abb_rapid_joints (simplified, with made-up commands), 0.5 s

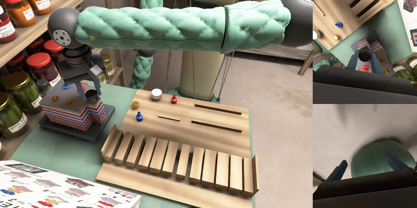R joints 23 -4 126 27 105 47 9, 267 -297 198, -36 34 -87, -87 -46 18, 110. L joints 76 8 -88 82 76 -88 -56, 777 -194 999, 0 0 -100, 77 -64 0, 35. Torso joints 817. Base. Camera 1115 158 1441, -62 -25 -74, -37 93 -1
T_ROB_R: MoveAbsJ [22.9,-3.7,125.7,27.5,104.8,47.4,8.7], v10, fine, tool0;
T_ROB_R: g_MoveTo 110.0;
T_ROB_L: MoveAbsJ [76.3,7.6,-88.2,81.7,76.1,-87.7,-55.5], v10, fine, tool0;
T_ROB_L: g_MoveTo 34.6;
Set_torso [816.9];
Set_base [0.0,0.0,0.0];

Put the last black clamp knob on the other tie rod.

T_ROB_R: MoveAbsJ [22.8,-3.6,125.6,27.1,104.7,47.3,9.0], v10, fine, tool0;
T_ROB_L: MoveAbsJ [78.6,7.5,-91.7,81.3,79.0,-85.0,-117.1], v30, fine, tool0;
T_ROB_L: g_MoveTo 28.6;
